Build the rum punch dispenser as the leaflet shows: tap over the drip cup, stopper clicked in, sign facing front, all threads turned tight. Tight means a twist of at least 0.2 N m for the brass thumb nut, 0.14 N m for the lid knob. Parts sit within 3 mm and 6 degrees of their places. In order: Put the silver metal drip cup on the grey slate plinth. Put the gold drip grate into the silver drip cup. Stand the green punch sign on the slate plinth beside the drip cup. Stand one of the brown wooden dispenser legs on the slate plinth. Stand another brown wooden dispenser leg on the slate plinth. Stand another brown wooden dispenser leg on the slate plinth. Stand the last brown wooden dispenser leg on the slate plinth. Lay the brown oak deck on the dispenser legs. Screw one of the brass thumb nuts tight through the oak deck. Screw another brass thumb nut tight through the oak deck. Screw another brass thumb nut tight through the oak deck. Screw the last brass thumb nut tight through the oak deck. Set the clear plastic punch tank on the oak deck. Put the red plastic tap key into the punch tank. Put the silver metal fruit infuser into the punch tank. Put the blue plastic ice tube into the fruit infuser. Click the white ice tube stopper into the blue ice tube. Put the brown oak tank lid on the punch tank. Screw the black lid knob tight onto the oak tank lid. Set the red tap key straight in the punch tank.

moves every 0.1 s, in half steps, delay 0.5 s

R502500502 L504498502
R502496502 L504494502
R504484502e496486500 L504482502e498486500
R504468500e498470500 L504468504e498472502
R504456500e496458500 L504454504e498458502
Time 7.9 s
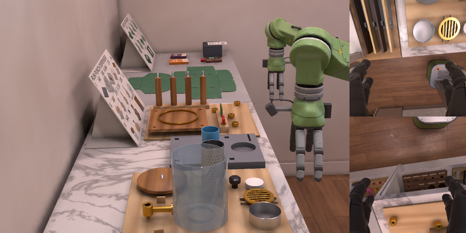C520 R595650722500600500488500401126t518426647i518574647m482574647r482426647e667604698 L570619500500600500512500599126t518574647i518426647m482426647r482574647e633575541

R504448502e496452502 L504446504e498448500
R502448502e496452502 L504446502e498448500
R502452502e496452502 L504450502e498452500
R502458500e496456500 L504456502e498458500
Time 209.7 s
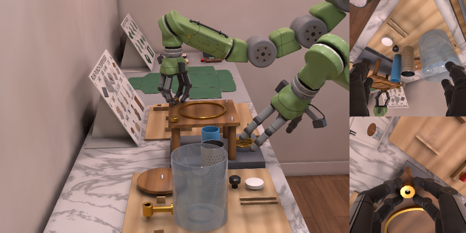C520 R495628646500600500578500562018t518483647i518517647m482517647r482483646e568591653 L553612524460582540429500429126t518574646i518426647m482426647r482574646e634589544

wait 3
Rt500505500i500495500m500495500r500504500
R502500502500502500500
Rt500505500i500495500m500495500r500505500
R504498500500502500500t500505500i500495500m500495500r500505500
R504496500500502500500t500505500i500495500m500495500r500505500
R504498500500504500500t500505500i500495500m500495500r500505500
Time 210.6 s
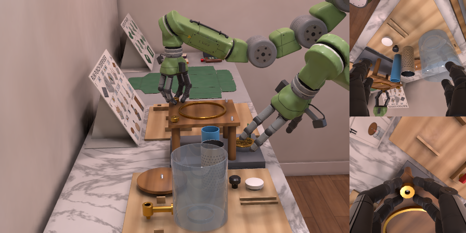C520 R495628646500600500578500562017t518483647i518517647m482517647r482484646e568591653 L553611524460582540429500429126t518574646i518426647m482426647r482574646e634589544

R504498502500508500500t500505500i500495500m500495500r500505500
R504498502500514500500t500502500i500498500m500498500r500503500
R504498502500530500500t500511494i500484492m500484492r500515492
R504498502500552500500t500522487i500470481m500470481r500529482
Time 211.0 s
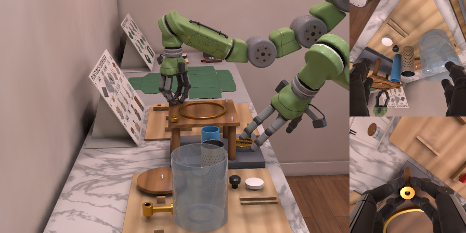C520 R495629646500600500579500561004t518490647i518511647m482511647r482489647e568591653 L553611524460582540429500429126t518574646i518426647m482426647r482574646e634589544

R504498502500580500500t500529481i500462472m500461472r500537473
R502496502500604500500t500527483i500464474m500465475r500533476
R502496500500614500500i500467476
R504496500500616500500r500532477
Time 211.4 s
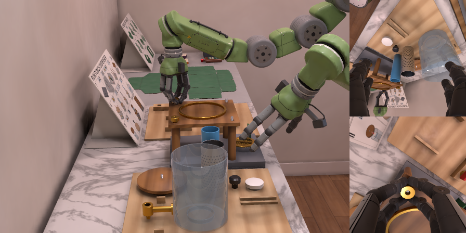C520 R495628646500600500584500554000t518493647i518507647m482507647r482493647e568591653 L553611524460582540429500429126t518574646i518426647m482426647r482574646e634589544

R504496500500616500500
R504496500500616500500m500464474e500490500
R504496500500616500500
R504496500500618500500
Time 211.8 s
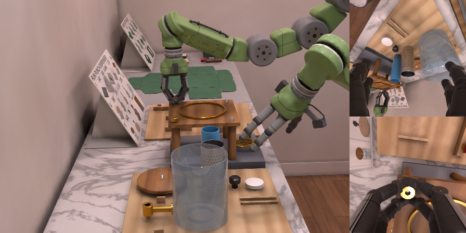C520 R495629646500600500600500493000t519497646i518503644m482504646r482498644e569589653 L553612524460582540429500429126t518574646i518426647m482426647r482574646e634589544

R504496500500618500500
R504496502500616500500
R504496502500616500500
R504496500498616500500e498484500
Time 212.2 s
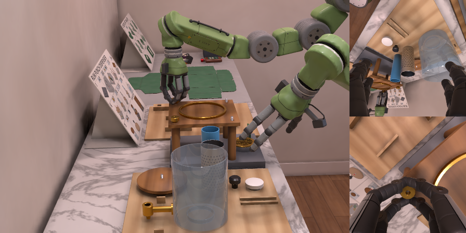C520 R495629646500600500560500420000t519496646i518502644m482504646r482498644e570587653 L553612524460582540429500429126t518574646i518426647m482426647r482574646e634590544

R504496500498616500500
R502496502500616500500
R502496502500616500500
R504496500500618500500e496482500
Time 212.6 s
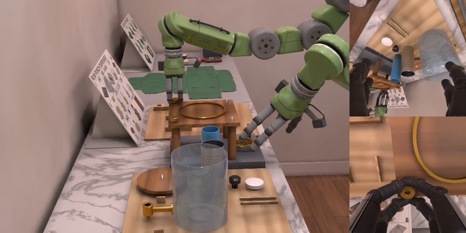C520 R495629646500600500478500402000t519496646i518502644m482505646r482498644e571583653 L553611524460582540429500429126t518574646i518426647m482426647r482574646e634589544

R504496500498618500500
R504496500498616500500
R504496500500616500500
R504496500500616500500m500463472e496486498
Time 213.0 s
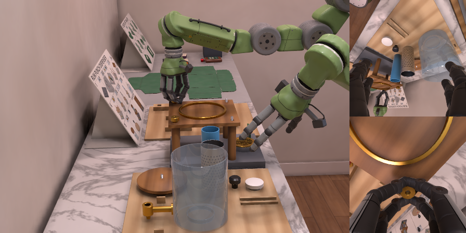C520 R495629646500600500412500453000t519496646i518502644m482505646r482499644e572579653 L553611524460582540429500429126t518574646i518426647m482426647r482574646e634589544

R504496500500616500500e498498500
R502496500500618500500e498500500
R502494500500616500500i500468477e498500500
R504494502500612500500r500531478e496498500
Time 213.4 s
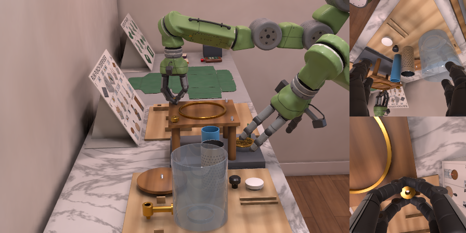C520 R495629646500600500407500537000t519495647i518502644m482505647r482499644e572574653 L553611524460582540429500429126t518574646i518426647m482426647r482574646e634589544

R504496502500596500500
R504496500500574500500t499528481
R504496500500542500500
Rt499526483i500472480m500464475r500528481
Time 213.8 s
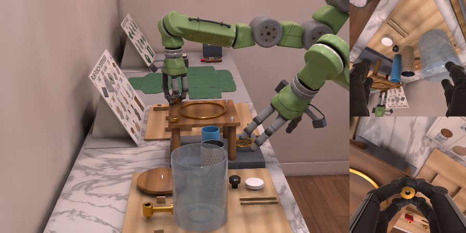C520 R495629646500600500468500595000t519495647i518501644m482506647r482499643e572575653 L553612524460582540429500429126t518574646i518426647m482426647r482574646e634590544

Rt499521488i500478487m500471482r500521488
hold
hold
Rr500521487
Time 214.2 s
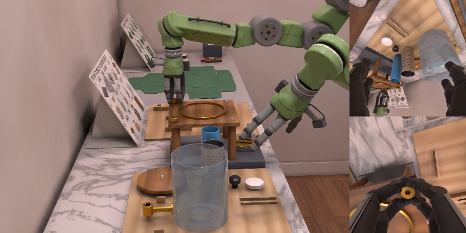C520 R495629646500600500531500595000t519494647i518501644m482507647r482499643e572573653 L553612524460582540429500429126t518574646i518426647m482426647r482574646e634590544

hold
R504494500
Rm500471482
Rt500521488
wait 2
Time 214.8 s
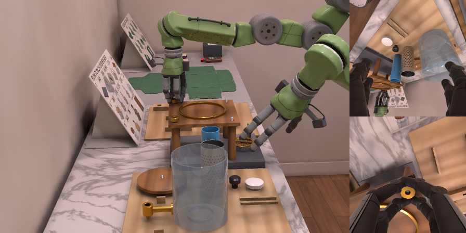C520 R495629646500600500533500594000t519493647i518501644m482506647r482500644e572572653 L553612524460582540429500429126t518574646i518426647m482426647r482574646e634590544

R504494502500496502500t500519489i500481488m500474484r500518489
R502494502500490502500t499507495i500494496m500487492r500505497
R502496500500472500500t499495498i500510501m500504498r500490502
R504496500500450500500t499490500i500516503m500510500r500485503
R504496502500420500500t500488501i500517503m500512501r500484503
R504498502500396500500i500514502m500511501r500487502
R504500500500386500500t500498500i500505501m500504500r500495501
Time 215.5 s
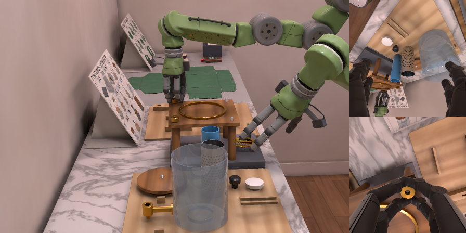C520 R495629646499600500530500596000t519494647i518501644m482506647r482499644e573573653 L553612524460582540429500429126t518574646i518426647m482426647r482574646e634590544

R502500500500382500500i500500501m500501500r500499500
R502500502500382500500i500498500r500502500
R502498502500382500500i500498500
R504498502500384500500r500501500
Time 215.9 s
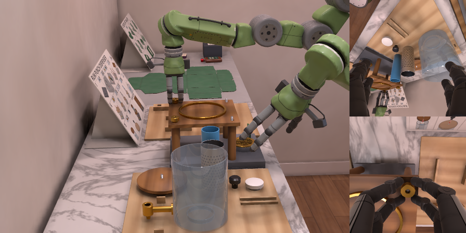C520 R495628646500600500475500597018t519483647i518517646m482516646r482484647e572575653 L553611524460582540429500429126t518574646i518426647m482426647r482574646e634590544

R504498500500382500500
R504498500500382500500
R502498500500382500500
R502500502500384500500
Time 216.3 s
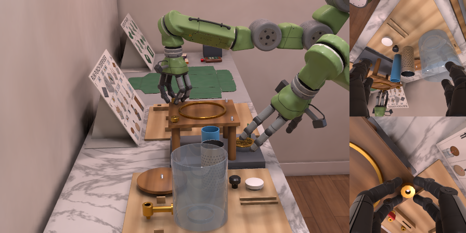C520 R495628646500600500410500543018t518483646i518517647m482517646r482483647e572578653 L553612524460582540429500429126t518574646i518426647m482426647r482574646e634590544

R502500502500384500500
R504498500500382500500
R504498500500382500500
R502498500500382500500
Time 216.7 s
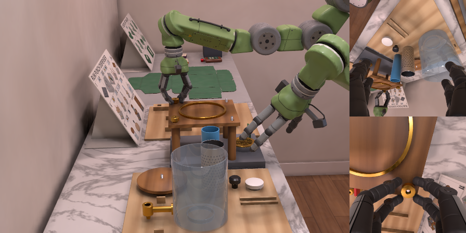C520 R495628646500600500409500458017t518483646i518517647m482517646r482483647e571581653 L553611524460582540429500429126t518574646i518426647m482426647r482574646e634590544

R502498502500384502500
R504498502500384502500
R504498502500382500500
R502498500500382500500
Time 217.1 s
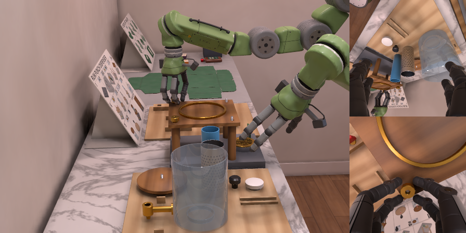C520 R495628646500600500474500404017t518483646i518517647m482517646r482483647e570584653 L553611524460582540429500429126t518574646i518426647m482426647r482574646e634590544

R502498500500382500500
R504500500500382500500
R504498502500384502500
R504498502500384502500
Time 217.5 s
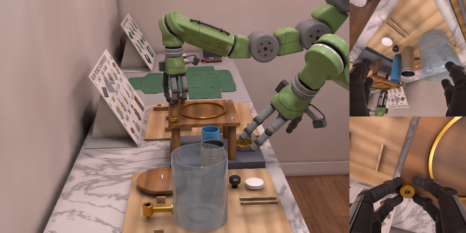C520 R495628646500600500565500424017t518483646i518517647m482517646r482483647e570587653 L553611524460582540429500429126t518574646i518426647m482426647r482574646e634590544

R504496500500386500500
R502496500500404500500
R502498500500428502500
R504498502500460502500
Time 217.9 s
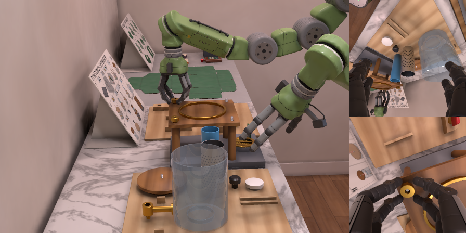C520 R495628646500600500600500490017t518483646i518517647m482517646r482483647e569589653 L553612524460582540429500429126t518574646i518426647m482426647r482574646e634590544

R504498502500486500500
hold
hold
hold
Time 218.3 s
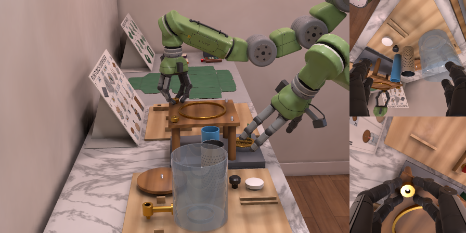C520 R495628646500600500582500557017t518483646i518517647m482517646r482483647e568591653 L553611524460582540429500429126t518574646i518426647m482426647r482574646e634590544

hold
R504500500
hold
hold
hold
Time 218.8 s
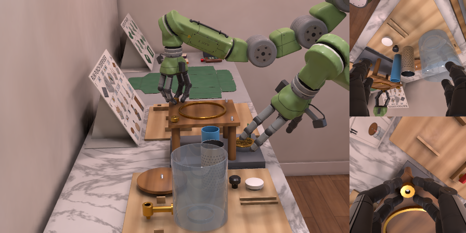C520 R495628646500600500578500562017t518483646i518517647m482517646r482483647e568591653 L553611524460582540429500429126t518574646i518426647m482426647r482574646e634590544

Rt500505500i500494500m500496500r500505500
R504498502500502500500
Rt500505500i500494500m500496500r500505500
R502498502500502500500t500505500i500494500m500495500r500505500
R502498502500502500500t500505500i500494500r500505500
R504498502500504500500t500505500i500494500m500495500r500505500
R504498500500508500500t500505500m500495500r500506499
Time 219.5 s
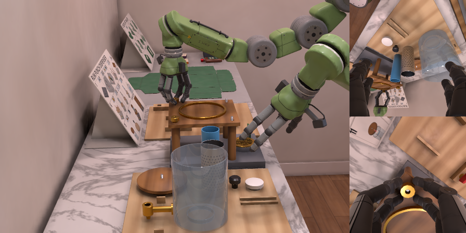C520 R495628646500600500578500562013t518486646i518514647m482515646r482485647e568591653 L553611524460582540429500429126t518574646i518426647m482426647r482574646e634590544

R504498500500514500500m500495500r500504500
R504498500500530500500t500501499i500496498m500499499r500502499
R504498502500552500500t500512494i500481491m500484492r500517492
R504498502500580500500t500522487i500468480m500471482r500530481
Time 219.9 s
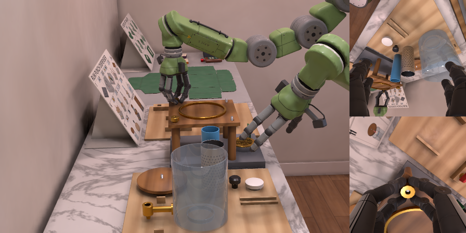C520 R495628646500600500579500561000t518492647i518508647m482510646r482491647e568591653 L553611524460582540429500429126t518574646i518426647m482426647r482574646e634590544

R504498500500604500500t500523487i500468479m500470482r500530481
R504498500500616500500i500469480
R504496500500618500500t500524486i500466477m500468480r500531479
R504496500500618500500t500527483i500463473m500465476r500534475
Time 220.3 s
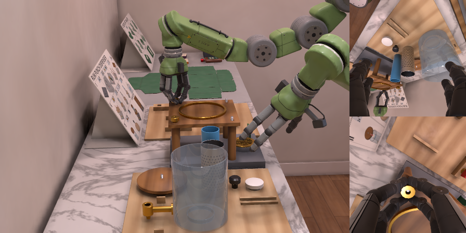C520 R495629646500600500589500546000t518493647i518506647m482508647r482494647e569590653 L553611524460582540429500429126t518574646i518426647m482426647r482574646e634590544

R502498500500618500500i500462472m500464475r500536474e500488500
R502496502500618500500
R504496502498618500500
R504496502500618500500i500463472r500534475
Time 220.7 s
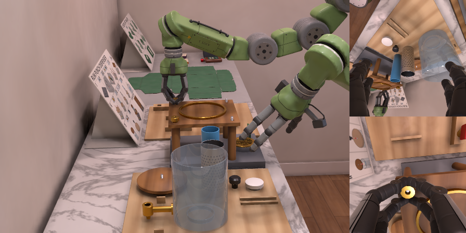C520 R495629646500600500596500472000t519494646i518504647m482506646r482496646e570588653 L553611524460582540429500429126t518574646i518426647m482426647r482574646e634590544

R504496500500618500500
R504496500500618500500e500486500
R504496500498618500500r500533475
R502496500498618500500
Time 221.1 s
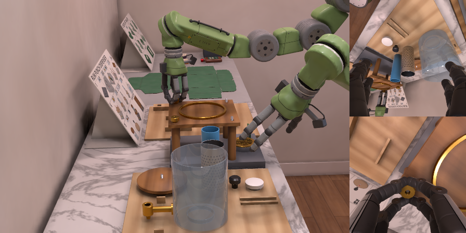C520 R495629646500600500540500408000t519494646i518504647m482505645r482498645e571585653 L553612524460582540429500429126t518574646i518426647m482426647r482574646e634590544

R502496502500618500500
R504496500500618500500
R504496500500618500500
R504496500500618500500m500464474e498482500
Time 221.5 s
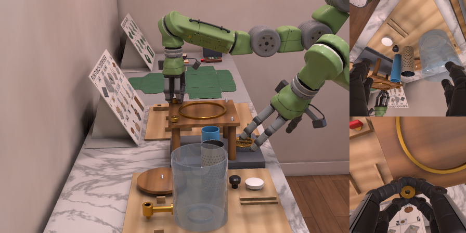C520 R495629646500600500445500416000t519494646i518504647m482506646r482498645e571582653 L553611524460582540429500429126t518574646i518426647m482426647r482574646e634590544

R504496500500616500500
R504496500500598500500e498490500
R504496500498572500500t499522487i500470480m500469481r500527482
R504496500498540500500t499520489i500472482m500472483r500524485e498500500
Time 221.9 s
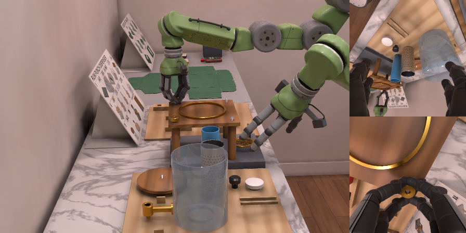C520 R495629646500600500401500489000t519494646i518504647m482506646r482498645e572576653 L553611524460582540429500429126t518574646i518426647m482426647r482574646e634590544

Rt500523487i500469479m500468480r500527482
Rt500526485i500466476m500464477r500530479
Rt500528482i500463472m500461473r500533475
R504498500500498500500t500527483i500464473m500462474r500532476
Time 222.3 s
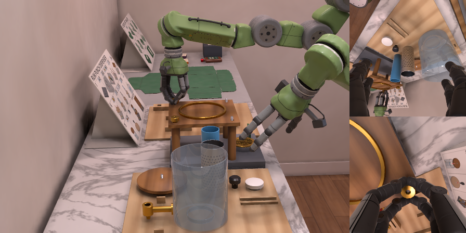C520 R495629646500600500415500552000t519494646i518504646m482508647r482499645e572574654 L553612524460582540429500429126t518574646i518426647m482426647r482574646e634590544

R504498500500482500500t500517489i500475483m500473483r500521485
R504498502500462502500t500497497i500500495m500497495r500497497
R506498510500454502500t499482501i500518500m500514500r500479502
R508498518502452500500t499481501i500520501m500517501r500478502
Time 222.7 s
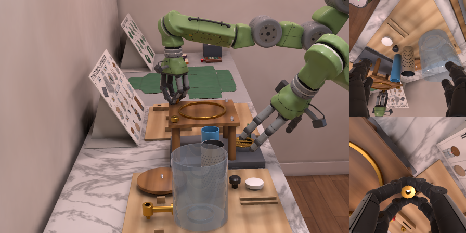C520 R495629646500600499421500561000t519495646i518504647m482508647r482499645e572574654 L553611524460582540429500429126t518574646i518426647m482426647r482574646e634590544

R508498524502452500500i500520502
R506500524500456500500i500513501
R502500518500472500500i500504500
Ri500499500
